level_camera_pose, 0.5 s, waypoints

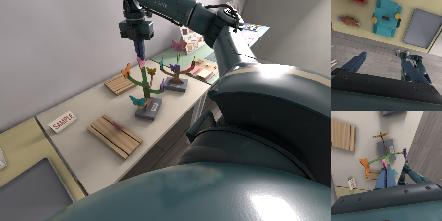R -101 244 530, 2 100 0, 97 -2 -26, 4. L -563 164 -232, 0 100 0, 63 0 77, 110. Base. Head -51 47. Camera 557, 0 73 68, 100 0 0
R475561383502600500597498474004 L359541192500600500563500577110 B500500500 E500500

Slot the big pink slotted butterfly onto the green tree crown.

R475564383502600500597498474000
